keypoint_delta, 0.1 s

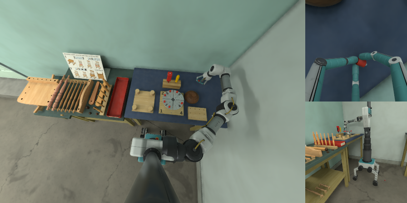R 512 976 608, -3 98 20, -18 -20 96, 7, tips 0 -1 198, 12 7 199, -13 6 199. Base. Camera 1852, -1 93 36, 100 1 0

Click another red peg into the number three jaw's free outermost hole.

R501492500498498507500501493t500508497i484492494m516492494 B500500500
